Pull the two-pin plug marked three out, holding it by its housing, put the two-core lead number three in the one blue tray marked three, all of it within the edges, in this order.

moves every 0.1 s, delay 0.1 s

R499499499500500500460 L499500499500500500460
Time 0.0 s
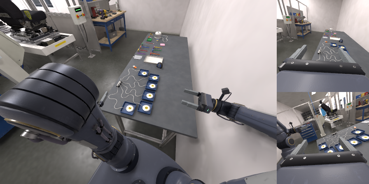C550 R561604329412507547547523585110e596547247 L439605338517509598599500483110e468532271

R495503504499502499460 L500503505498500500460
R488508511497504497460 L501508514496500501460
R481513518495506495460 L502512523494500502500
R478516522494508494460 L501515527492499502460
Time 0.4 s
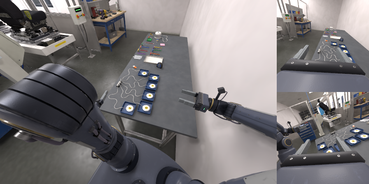C550 R558606333414511550551524582081e595546248 L439607343517513598598500483089e467532270

R475518525494509494460 L501516530491498502460
R473520527494510495464 L501518532490497502460
R471521530493511494500 L502520534490497502469
R469523531493511494500 L503521536490497502500
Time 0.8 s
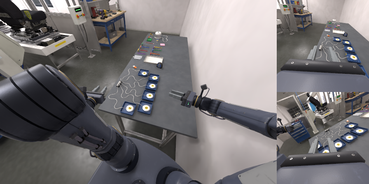C550 R548615344423522560564527572025e592546253 L440614356514527595599501485031e461532270

R468524532493511493500 L502522537489498502500
R467526533492511493500 L502523539489498502500
R466526534491511493500 L503523539489499501500
R466528534490511492500 L504525540489500501500
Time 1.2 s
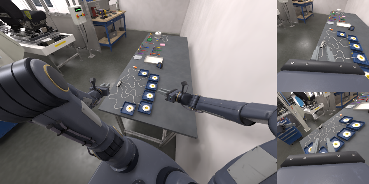C550 R534625359435536567576528558024e586548263 L441624373511542590599501488022e450534278

R466528533491511491500e464509533 L504525539490501502500
R466529534491511490500e459511533 L504525539490502502500
R467529533490510489500e462516532 L504525538490503501500
R468529532490510489500e479527535 L505525537491504501500
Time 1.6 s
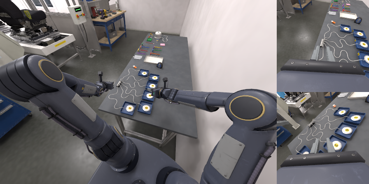C550 R520638373452554569587524542024e572553277 L443635390512555583599501485022e436540292

R469528532491510489500e492538539 L505526536492504502500
R472527531492509489500e488542537 L504525535492505502500
R474525528492508490500e474539532 L504524532492505501500
R473525526492507490500e465540528 L502523529493505501500
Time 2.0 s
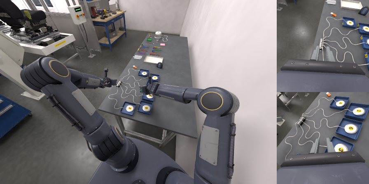C550 R506651386471570565595514527024e565567292 L445647406516565574598501478022e426550307

R475524524493507491500e462540524 L503521527495505502500
R478524521494506492500 L503521525495504502500
R481521519495505493500 L504519522495503501500
R483519517496505494500 L503517519496502501500e496524521
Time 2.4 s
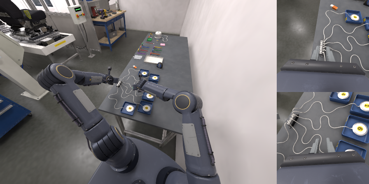C550 R496662396486579559598504517024e551584303 L447657418519572567596500472022e419563319

R488513511498504496500 L502512513498501501500e500516515
R495505504 Le500507507
L501499499500500500500
hold
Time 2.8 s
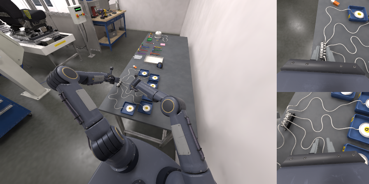C550 R492667401493582557599500513024e540596305 L447661422520574564596500471022e418570325

hold
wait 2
R501498498 L500498498
R501498497 L501497498
R501498497 L501497498
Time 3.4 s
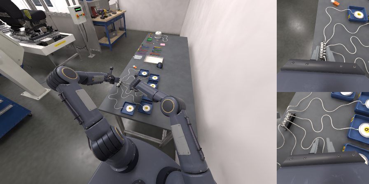C550 R492666401492582557599500513024e540595305 L447661422520574564596500471022e418570325

R501498498
hold
hold
R501502499 L503504497
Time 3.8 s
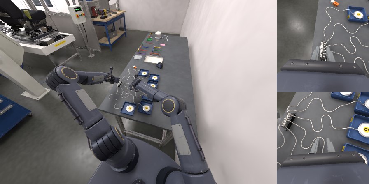C550 R492666400492582557599500513024e540595305 L447661422520574564596500471022e418570324

R500506500 L506509496
R500509500 L506512496500501500500
R500509500 L504512498
R500510500 L502512499
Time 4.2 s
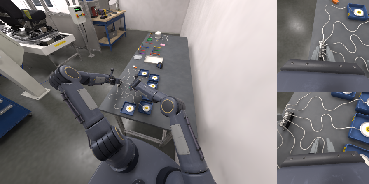C550 R492669401492582557599500513024e540597306 L449665421520574564595500470022e419570326

R501510500 L503511500
R501508500 L501509501
R501506499 L502507502
R500504499 L501505502
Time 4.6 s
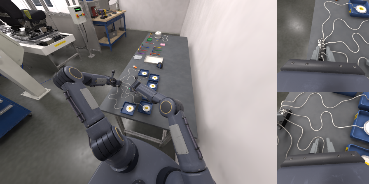C550 R492673401492582557599500513024e539600306 L450670422520574564595500470022e420573329

R500502499 L501502502
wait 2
R501499498
hold
L500499499501500500478
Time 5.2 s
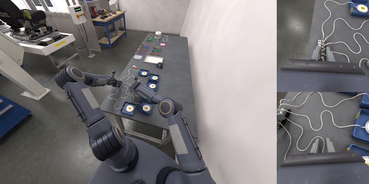C550 R492675402492582557599500513024e539601306 L450671423520574564595500470022e421574330

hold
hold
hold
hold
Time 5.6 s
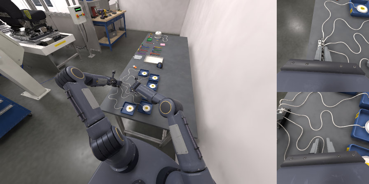C550 R492675402492582557599500513024e539601306 L450671423520574564595500470007e421574330

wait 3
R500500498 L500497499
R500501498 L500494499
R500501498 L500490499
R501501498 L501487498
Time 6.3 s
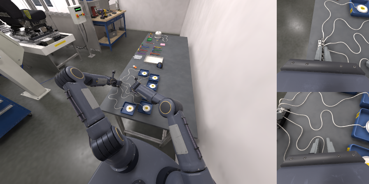C550 R492675401492582557599500513024e539601306 L450671423520574564595500470007e421574330

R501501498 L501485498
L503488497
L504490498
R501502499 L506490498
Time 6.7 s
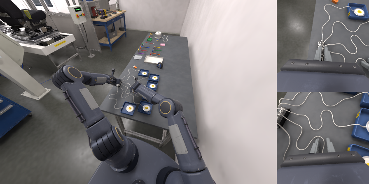C550 R492675402492581558599500513024e539601307 L451666423520574564595500470005e421571328

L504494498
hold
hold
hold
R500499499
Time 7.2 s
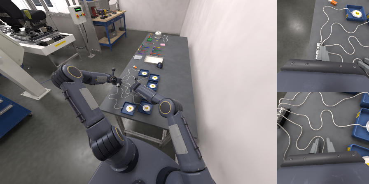C550 R492675402492581557599500513024e539601307 L452664423520574564595500470000e421570328

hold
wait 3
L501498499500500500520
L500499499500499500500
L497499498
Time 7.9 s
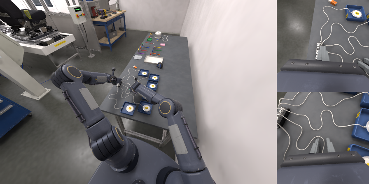C550 R492675402492582557599500513024e538602307 L452664423520574564595500470000e421570327

L495499498
R501499498 L495503498
L498509498
L501512499
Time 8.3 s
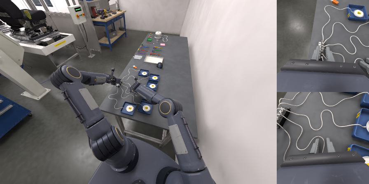C550 R492675401492582557599500513024e539601307 L450665423520574564596500471020e420570327

R501499499 L502512501
L501508501
L501504501
hold
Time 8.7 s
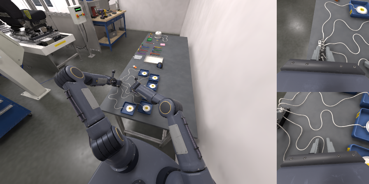C550 R492675402492582557599500513024e539601307 L450670423520574564596500471020e421573330

hold
hold
L501499498500500500480
hold
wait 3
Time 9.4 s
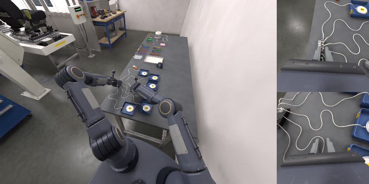C550 R492675402492582557599500513024e539601307 L450670423520574564596500471008e421573330

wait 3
L500497499
R501500499 L500494499
R501501499 L500492499
L501491499
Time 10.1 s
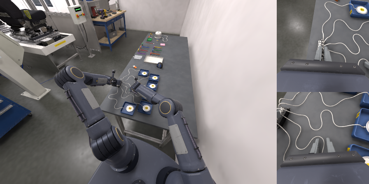C550 R492675402492582557599500513024e539601307 L450669423520574564596500471007e421573330

R501502499 L502491498
L502491498
L503491498
L505491498
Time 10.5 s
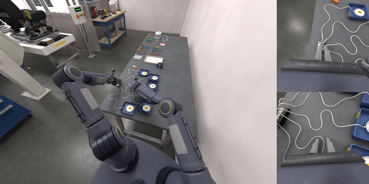C550 R492675402492581557599500513024e539602307 L451666423520574564596500471007e421571329

L504494498
hold
hold
hold
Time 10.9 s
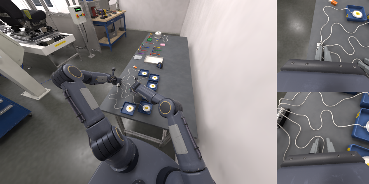C550 R492675402492581557599500513024e539602307 L452664423520574564596500471007e422570328

hold
R501502499500500500476
hold
hold
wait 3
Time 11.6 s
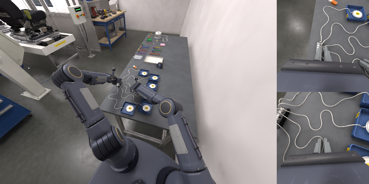C550 R492675402492582557599500513002e539602307 L452664423520574564596500471007e422570328

hold
hold
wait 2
R502499501 L504491495500501501500
R505495504 L509482492
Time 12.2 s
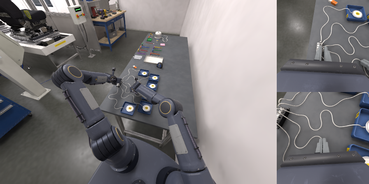C550 R492675402492582557599500513000e539602307 L452664423520574564596500471007e422570328

R510489507 L515474488500502501500
R512484507 L519471486499504501500
R516480507 L523468484499506502500
R520479506501499499500 L525468483499508503500
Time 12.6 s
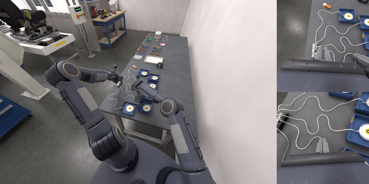C550 R496671405492582557599500513000e540602307 L458653418521575563594501466007e424563323

R527478505 L529468483499511504500
R531480502500498499500 L530470483498514505500
R536484500 L530476484498515505500
R539488497500498500500 L531480484499516504500e500498497
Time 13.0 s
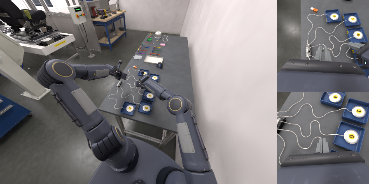C550 R508663407492581557599499515000e548597307 L470640411527578557587507450007e424557316

R539494494499497501500 L530488484499517504500
R539499492498497501500 L530493483499517504500
R539504491497496501500 L530499482500517503500
R537507490496495502500 L531503480500517503500
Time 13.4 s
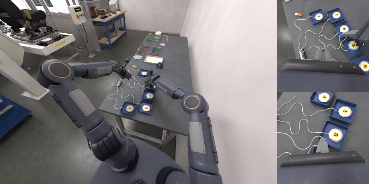C550 R524661405489582556598500519000e563592305 L483636405535580548572511431007e424556315

R537508488496494502500 L533508479500517503500
R532508486496492502500 L534512481501517502500
R527505486497489502500 L534517482501516501500
R519502486497488501500 L533520484501514501500
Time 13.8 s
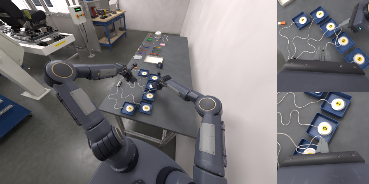C550 R539665400481585549595504529000e579593302 L497640397543581539551514415007e424560319

R510499485498488500500 L529524485502511501500
R502499483499488499500 L526527485502509500500
R494501481499490499500e508496495 L522528484501506500500
R488503481499492499500 L517529483
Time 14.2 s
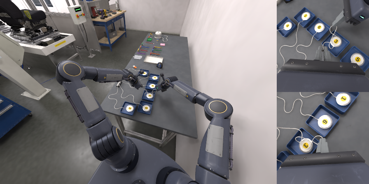C550 R542665394474586543589504546000e588595299 L509651391548581534537516409007e426565327

R484506481500494500500 L514529481500501500500
R482508481501496500500 L512528480
R484508483 L508523483
R485507485500499499500 L506519485
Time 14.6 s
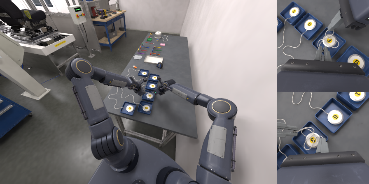C550 R535668387471586541585504552000e589593298 L514664383548581533536516408007e434565332

R489506489 L504514488
R492504492 L503510491
R497502495 L501504494
hold
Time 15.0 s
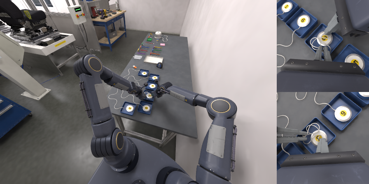C550 R531671383471587541585503553000e588591298 L516670379548581533536516408007e445561333

hold
L500500499
R500499499
hold
hold
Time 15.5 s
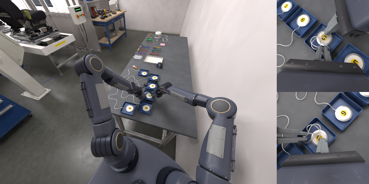C550 R531671383471587541585503553000e588591298 L516670379548581533536516408007e447560333

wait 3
L501500498
hold
hold
L500499499
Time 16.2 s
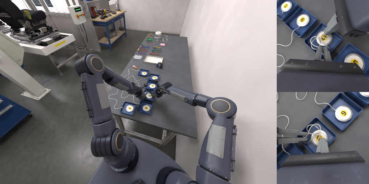C550 R531671383471587541585503553000e588591298 L516670379548581533536516408007e448560333

R500499498500500500514 L500499499500500500511
hold
hold
hold
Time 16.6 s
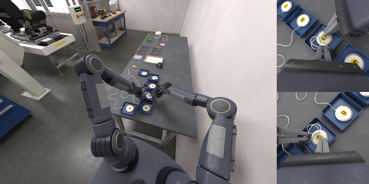C550 R531671383471587541585503553008e588591298 L516670379548581533536516408008e447560333

hold
hold
hold
L500499498
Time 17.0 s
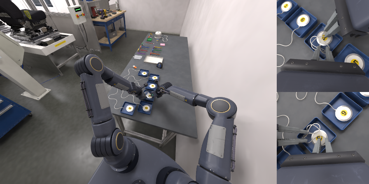C550 R531671383471587541585503553014e588591298 L516670379548581533536516408018e447560333

R501497498 L499497497
R502494497 L498494497
R504487494 L495488495
R506478490 L490480492
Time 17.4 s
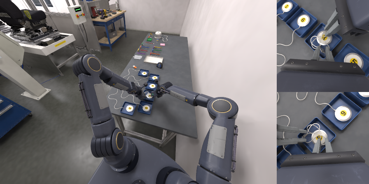C550 R531669382471587541585503553014e588590297 L515668379548581533536516408018e445560332

R509468486 L486470488
R511460483 L483462486
R512456483 L482459486
R511458484 L483460487
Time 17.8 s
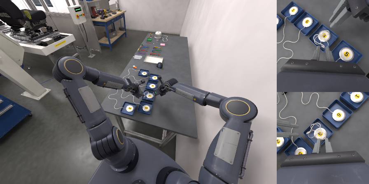C550 R535655376471587541585503553014e593582291 L508655374548581533536516408018e431558323

R508467487 L487469490
R506477491 L491478492
R503489495 L496488495
R501495498
